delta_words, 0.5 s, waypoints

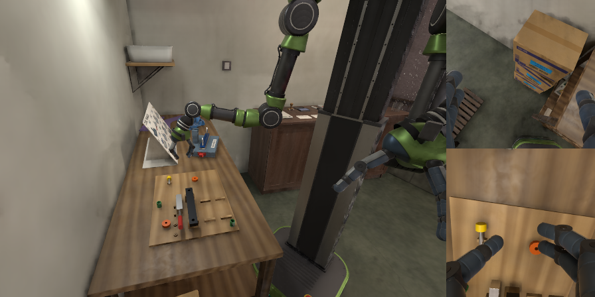R -189 493 885, 1 100 4, 89 -3 46, 39, tips 0 -29 146, 12 28 147, -12 27 146. L 283 237 265, -46 77 -44, -69 0 73, 126, tips 0 75 145, 12 -74 147, -12 -74 147. Base. Camera 618, 1 45 89, 100 -2 0

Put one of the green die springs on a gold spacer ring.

R left 58 down 28 near 211 tipnear 2 ccw 24 close 1t500500500i500500500m500500500 L right 0 B500500500
